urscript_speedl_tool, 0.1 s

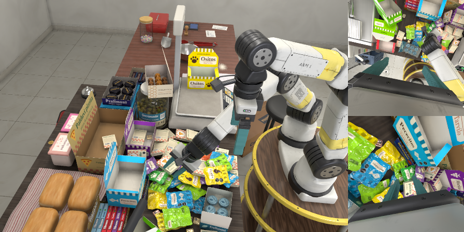R 20 936 816, -43 87 25, -75 -50 44, 42. L 195 573 632, 0 100 0, 9 0 100, 110. Camera 1046, 2 63 78, 100 -3 0

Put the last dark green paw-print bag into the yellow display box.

speedl(in_tool([-0.004, -0.001, 0.066, 0.00, 0.00, 0.00]), a=5) # right
rq_move(158) # right
speedl(in_tool([0.000, 0.000, 0.000, 0.00, 0.00, 0.00]), a=5) # left
rq_move(0) # left
